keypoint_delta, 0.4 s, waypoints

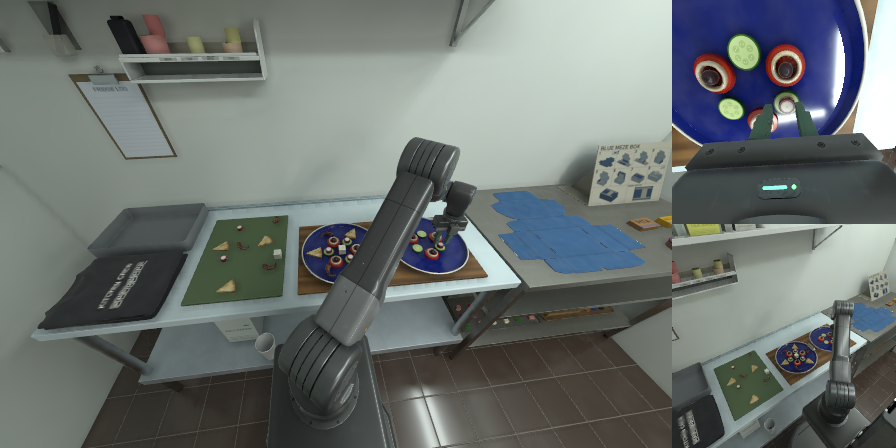R 423 656 624, 0 100 0, 100 0 4, 32. Base. Head -7 42. Camera 718, 0 67 74, 100 0 0

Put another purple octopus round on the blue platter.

R419470490497500500507500500 B500500500 E501500
